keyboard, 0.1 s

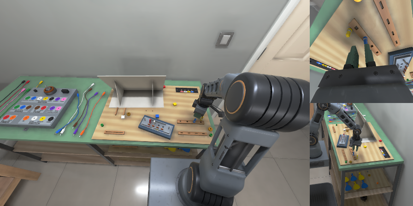R 257 569 388, -1 100 -1, -52 -1 -86, 19. Base. Head 2 50. Camera 661, 0 77 64, 100 0 0

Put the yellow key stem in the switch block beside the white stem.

> d9 f4 w2
